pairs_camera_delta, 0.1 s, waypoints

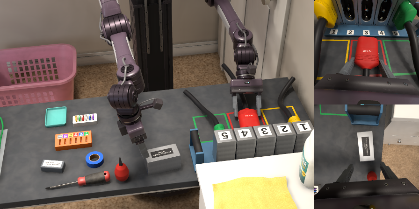R -47 123 1508, 23 70 67, 26 63 -74, 78. L 319 32 1738, 3 99 -10, -100 3 1, 69. Camera 1191, -4 -76 -65

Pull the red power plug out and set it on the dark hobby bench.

R: position x=+1 y=+1 z=+1 rotation rx=+0.4 ry=+0.6 rz=-0.5 | L: position x=+1 y=+2 z=+3 rotation rx=+0.3 ry=+0.2 rz=-0.2 grip=-10
